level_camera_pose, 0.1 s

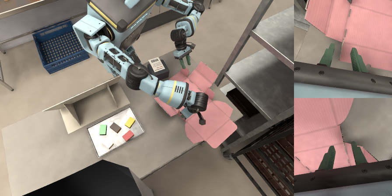R 200 907 385, -11 98 14, -79 0 -62, 40. L 240 908 734, 34 84 -42, -78 0 -62, 40. Base. Camera 1010, -2 88 47, 100 2 0
R550727346489598514421500438040 L560727434534584458422500438040 B500500500

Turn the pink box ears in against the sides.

R550734347489598514421500438039 L560734433534584458422500438031
